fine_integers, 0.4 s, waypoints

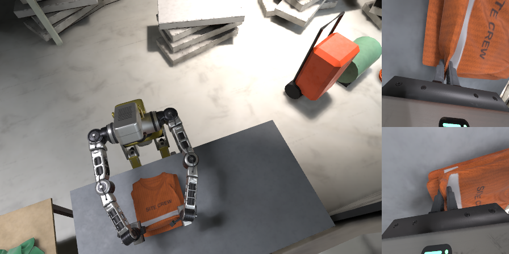R 583 -118 877, -20 21 -96, -98 0 21, 8. L 574 115 877, -20 -21 -96, -98 -2 21, 7. Base. Camera 802 164 2430, -44 11 -89, 30 95 -4
58288,-11790,87668,21666,-22263,-4623,811,57405,11479,87738,20543,-19762,29,739,0,0,0

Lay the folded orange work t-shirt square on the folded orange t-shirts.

58287,-11789,87569,21683,-22273,-4612,3611,57406,11480,87639,20543,-19762,30,3639,-10,0,0
